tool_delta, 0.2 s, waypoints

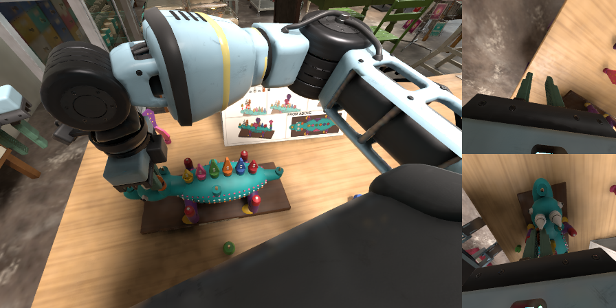R -150 318 173, 0 100 0, -18 0 98, 6. L -445 308 258, 1 100 1, 86 -1 50, 27. Base. Camera 472, 0 80 60, 100 0 0

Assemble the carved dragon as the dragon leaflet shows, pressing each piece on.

R499500511500500500494 L500500501501500501500 B500500500
